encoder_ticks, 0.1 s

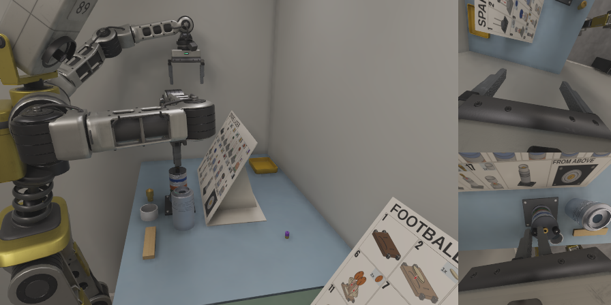R joints 92 12 -92 96 -88 89 93, 395 19 1015, 0 0 -100, -16 -99 0, 13. L joints 129 26 -128 48 -52 101 -91, 547 282 1241, 0 0 -100, -96 27 0, 110. Torso joints 469. Base. Camera 87 -863 1397, 47 81 -35, 87 -50 1
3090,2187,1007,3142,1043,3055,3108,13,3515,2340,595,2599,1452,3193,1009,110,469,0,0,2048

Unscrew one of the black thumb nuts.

3088,2186,1012,3140,1041,3062,2772,0,3515,2340,595,2600,1452,3193,1010,110,469,0,0,2048
